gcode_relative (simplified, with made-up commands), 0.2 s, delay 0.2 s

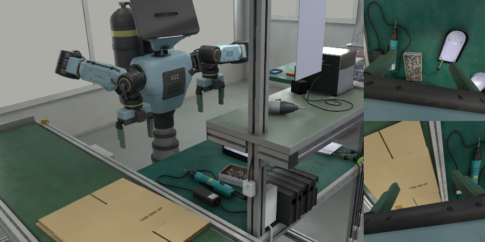R 406 -445 231, 0 0 -100, 0 100 0, 110. L 415 -76 261, 0 0 -100, 0 100 0, 110. Camera 1455 -1143 772, -70 61 -36, 67 74 -5

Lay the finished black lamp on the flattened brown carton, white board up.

T1 G91 G1 X-5.8 Y0.4 Z-3.0 A0.8 B-2.4 C0.0 S70.0
T2 G91 G1 X-0.7 Y14.6 Z0.0
